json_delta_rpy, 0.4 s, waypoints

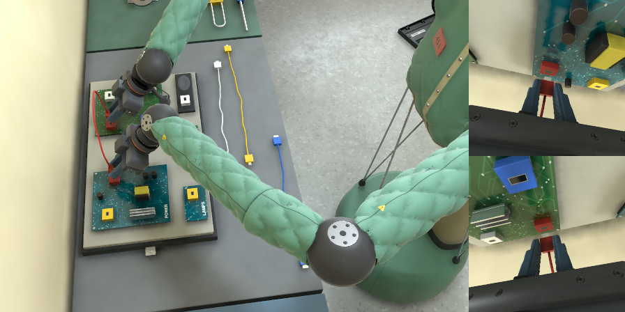R 1005 -74 95, 64 0 -76, 0 100 0, 21. L 997 106 94, 65 0 -76, 0 100 0, 21. Base. Camera 786 827 1131, -7 -57 -82, -99 13 -1

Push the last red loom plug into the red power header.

{"right": {"position": {"x": 0.3, "y": -0.8, "z": -11.9}, "grip": 0.00}, "left": {"position": {"x": 0.3, "y": -0.4, "z": -12.2}, "grip": 0.00}}
